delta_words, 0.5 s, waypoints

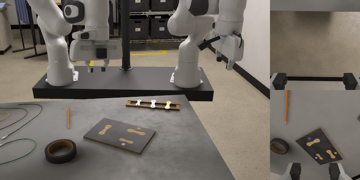R -145 366 968, -3 98 -20, 86 13 49, 40. L 329 337 956, -1 100 -1, -11 1 99, 80. Camera 565, 0 43 90, 100 0 0

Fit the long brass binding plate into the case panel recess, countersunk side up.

R right 184 down 72 away 52 tipnear 18 cw 29 tipright 5 L right 0
